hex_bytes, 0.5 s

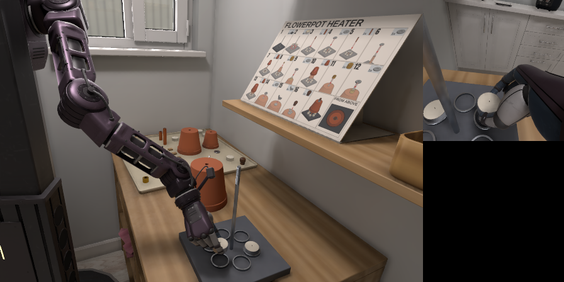R 40 458 494, 53 85 7, 14 0 -99, 21, tips 13 16 104, 13 61 105, 5 38 53, -8 34 48, -18 34 43. Base. Camera 1319, 2 37 93, 100 -5 0

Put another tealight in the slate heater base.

74D8039547F88167FAEE68008008008087F37F78008008008048117F07FC80C802800800800
